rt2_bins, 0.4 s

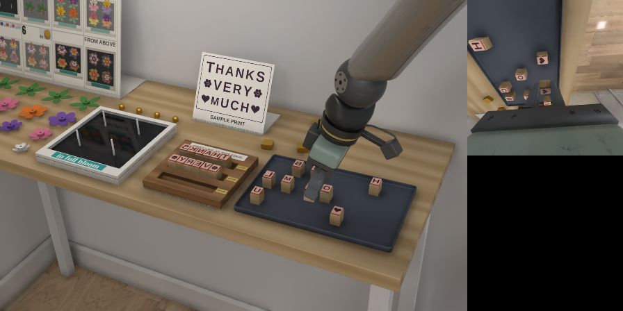R 498 -106 68, 29 1 -96, -2 100 0, 21. Base. Camera 204 720 705, 40 -74 -55, -89 -45 -4

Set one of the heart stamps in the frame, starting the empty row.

0 197 132 134 128 128 126 255 128 128 128
